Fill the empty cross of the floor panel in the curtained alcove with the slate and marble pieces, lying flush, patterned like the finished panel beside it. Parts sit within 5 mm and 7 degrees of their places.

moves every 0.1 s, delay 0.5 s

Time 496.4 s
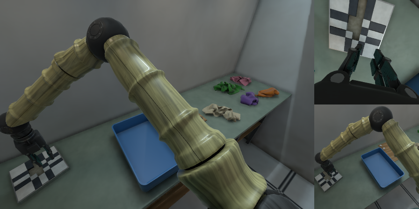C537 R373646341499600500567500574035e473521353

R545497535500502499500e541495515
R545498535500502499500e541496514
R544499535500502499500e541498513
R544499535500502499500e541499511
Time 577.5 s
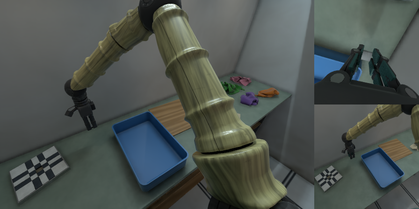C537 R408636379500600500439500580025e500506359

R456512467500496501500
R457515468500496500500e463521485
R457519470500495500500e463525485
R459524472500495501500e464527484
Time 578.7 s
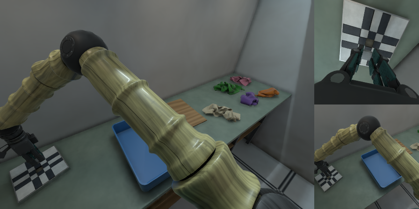C537 R354656340501600500425500566025e453533340

hold
hold
R500500500
hold
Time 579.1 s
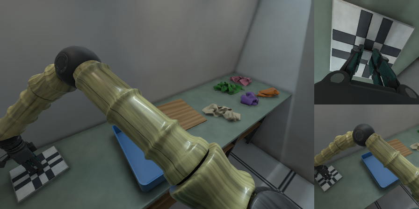C537 R352665338500600500424500565025e450537340

hold
hold
R501500500500501500500
R501503500
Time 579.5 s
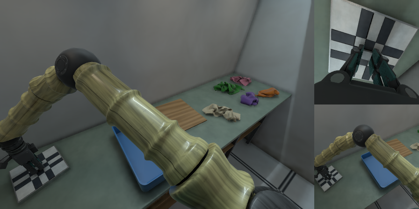C537 R352666338500600500423500564025e450538340

R500505500
hold
R500502500
hold
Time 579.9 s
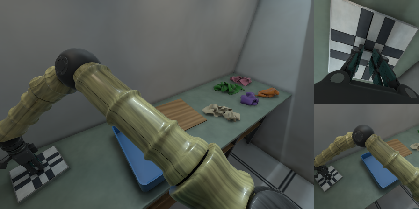C537 R352666338500600500424500565025e450538340

hold
hold
R500500499500500500510
hold
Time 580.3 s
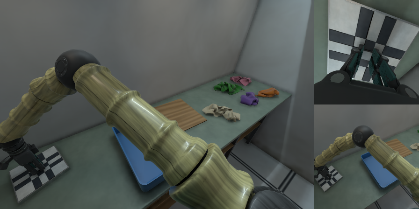C537 R352668339500600500424500565025e450539340

R500499500
R500498500
R500496500
R500493500
R500488500
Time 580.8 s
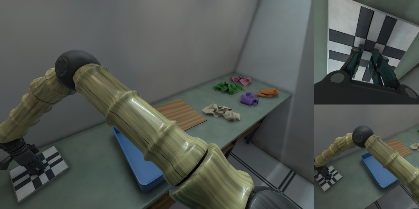C537 R352668338500600500424500565035e450539340

R500479500
R500469500
R501462499
R500457499e512477500
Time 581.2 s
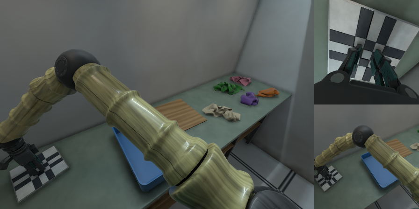C537 R352667338500600500424500565036e450538340

R499454499e513477500
R499454500
R500455498
R499455497
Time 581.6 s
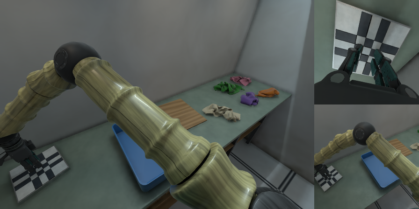C537 R352656339500600500424500565036e453530339

R498460497
R498466497
R498476497
R497486497
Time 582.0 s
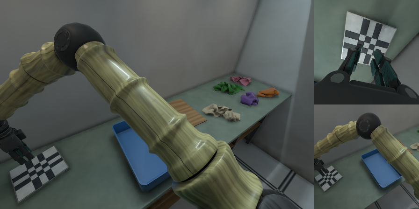C537 R352639338500600500424500565035e457523338

R498495497
hold
R500500500
hold
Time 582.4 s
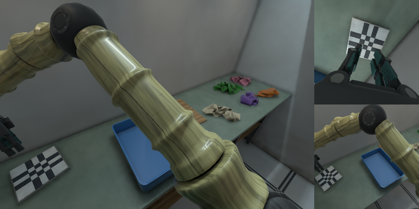C537 R351621337500600500424500565035e461513335

hold
hold
hold
hold
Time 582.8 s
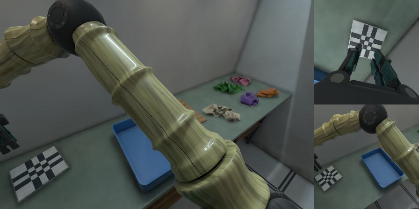C537 R351618336500600500424500565035e461512335

hold
hold
hold
hold
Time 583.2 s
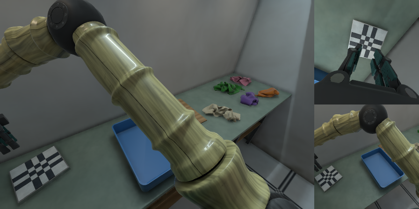C537 R351618336500600500424500565035e461512335

hold
hold
hold
hold
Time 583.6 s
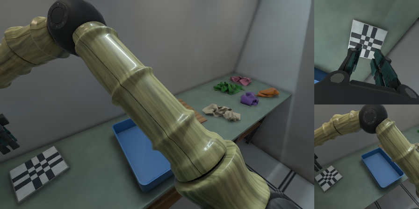C537 R351618336500600500424500565035e461512335

done
